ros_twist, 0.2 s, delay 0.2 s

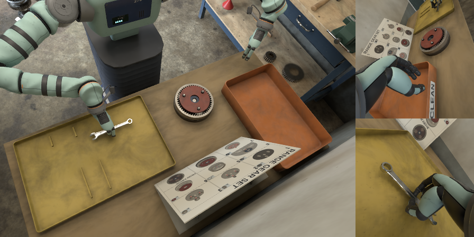R 450 -243 15, 0 0 -100, 100 1 0, 3, tips 15 27 90, 15 48 91, 5 38 53. L 430 386 168, 1 0 -100, -64 77 0, 20, tips 12 -23 104, 20 -55 106, 6 -56 105. Base. Camera 828 -257 890, -32 29 -90, 47 88 12

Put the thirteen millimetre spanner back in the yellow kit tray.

right_twist: {linear: {x: 0.000, y: 0.003, z: -0.019}, angular: {x: 0.00, y: 0.00, z: 0.00}}
right_gripper: {position: 0.000}
right_thumb: {thumb_x: 0.000, thumb_y: 0.000, thumb_z: 0.000}
right_index: {index_x: 0.000, index_y: 0.000, index_z: 0.000}
right_middle: {middle_x: 0.000, middle_y: 0.000, middle_z: 0.000}
left_twist: {linear: {x: 0.000, y: 0.000, z: 0.000}, angular: {x: 0.00, y: 0.00, z: 0.00}}
left_gripper: {position: 0.020}
left_thumb: {thumb_x: 0.000, thumb_y: 0.000, thumb_z: 0.000}
left_index: {index_x: 0.000, index_y: 0.000, index_z: 0.000}
left_middle: {middle_x: 0.000, middle_y: 0.000, middle_z: 0.000}
cmd_vel: {linear: {x: 0.000, y: 0.000}, angular: {z: 0.00}}
